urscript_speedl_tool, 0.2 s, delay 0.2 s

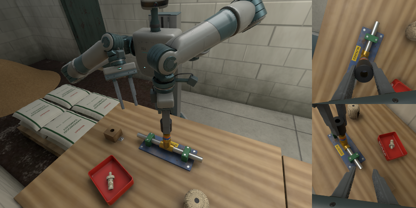R -144 402 511, 17 85 -49, -94 0 -33, 45. L 7 426 400, 0 100 0, 0 0 -100, 42. Base. Camera 584, -5 62 78, 100 7 0

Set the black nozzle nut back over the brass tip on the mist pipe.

speedl(in_tool([0.000, 0.000, 0.000, 0.00, 0.00, 0.00]), a=5) # right
rq_move(165) # right
speedl(in_tool([0.001, 0.000, 0.077, 0.00, 0.00, 0.00]), a=5) # left
rq_move(189) # left
set_base([0.000, 0.000, 0.00])
